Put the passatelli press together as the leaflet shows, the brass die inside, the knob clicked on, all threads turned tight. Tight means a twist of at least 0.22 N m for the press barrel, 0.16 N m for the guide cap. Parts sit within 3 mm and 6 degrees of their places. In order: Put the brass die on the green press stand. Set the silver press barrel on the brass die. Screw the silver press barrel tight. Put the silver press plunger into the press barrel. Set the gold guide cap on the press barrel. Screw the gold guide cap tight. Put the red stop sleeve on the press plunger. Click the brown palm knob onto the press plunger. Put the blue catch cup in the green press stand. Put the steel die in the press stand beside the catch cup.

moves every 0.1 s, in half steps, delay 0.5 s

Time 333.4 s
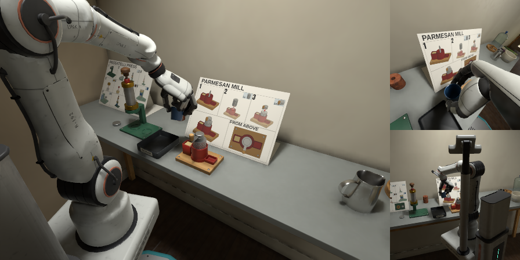C531 R476597454489596527599512496049t521531676i533602678m509602678r486560579l469560572e432506335

R376544527507530481500
R384542528511532482500
R392540528513534483500
R400536532519538485500
R407534536525540486500
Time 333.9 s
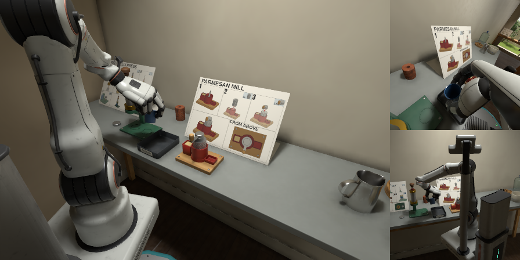C531 R444605462509595530597498477049t521531676i533602678m509602678r486560579l469560572e432505352

R416532541530542488500
R427534546534546491500
R447538539528538496500
R472538525519524499500
R490526512512510501500
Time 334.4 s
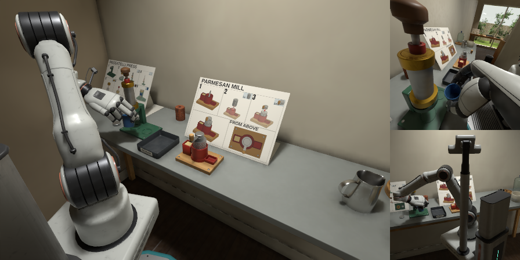C531 R416614471537586535582487444049t521531676i533602678m509602678r486560579l469560572e412516382

hold
hold
R501500496499500502500
R501500498499500502500
hold
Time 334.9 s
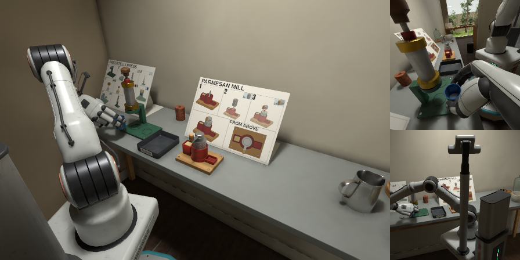C531 R402623480556574538557498418049t521531676i533602678m509602678r486560579l469560572e396537402

R513500506
R529504516
R539504523
R541504524
R539504523
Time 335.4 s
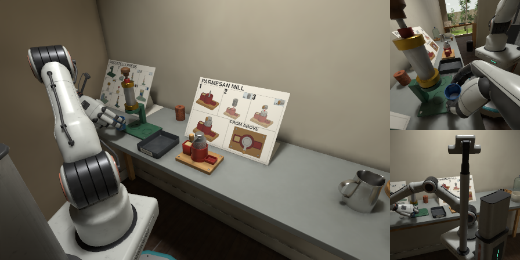C531 R402623481555574539558500418049t521531676i533602678m509602678r486560579l469560572e396538402

R535504522
R531502521
R529502516
R520502510
hold
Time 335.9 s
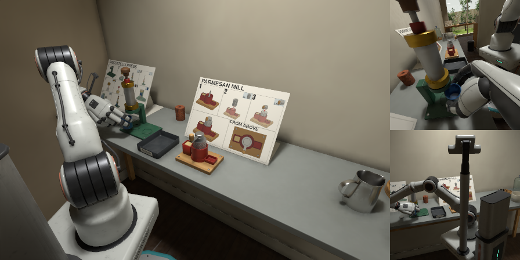C531 R410625486555575538558500418049t521531676i533602678m509602678r486560579l469560572e399538405

hold
hold
hold
hold
hold
